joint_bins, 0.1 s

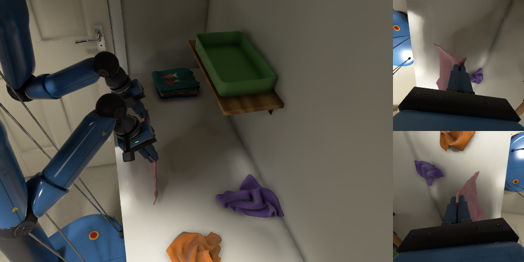R joints -35 -12 134 -14 -100 -60, 378 -72 1074, 42 0 -91, -91 1 -42, 7. L joints -23 -17 138 -10 -97 -71, 377 131 1074, 42 0 -91, 91 0 42, 4. Torso joints 842. Base. Camera 304 -658 1759, 24 68 -70, 96 -27 7

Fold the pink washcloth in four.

129 129 126 128 130 128 0 129 129 126 128 129 128 10 128 128 128 128
